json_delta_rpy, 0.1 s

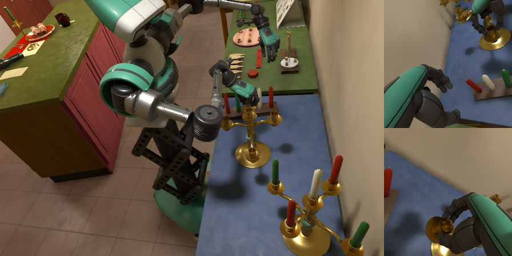R 397 63 201, 2 2 -100, 99 -17 2, 24, tips 16 27 124, 23 67 125, 6 66 124, -10 43 56, -22 42 51. L 479 307 275, 0 0 -100, -50 86 0, 42, tips 16 -18 124, 23 -75 125, 6 -75 125, -10 -40 66, -21 -39 60. Base. Camera 503 -862 1022, -29 65 -70, 96 20 -22

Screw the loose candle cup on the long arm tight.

{"right": {"rotation": {"roll": -0.2, "pitch": 0.0, "yaw": 2.9}, "grip": 0.26, "thumb": {"thumb_x": 0.0, "thumb_y": -2.6, "thumb_z": 0.0}, "index": {"index_x": 0.0, "index_y": 1.7, "index_z": 0.1}, "middle": {"middle_x": 0.0, "middle_y": 1.0, "middle_z": 0.0}}}
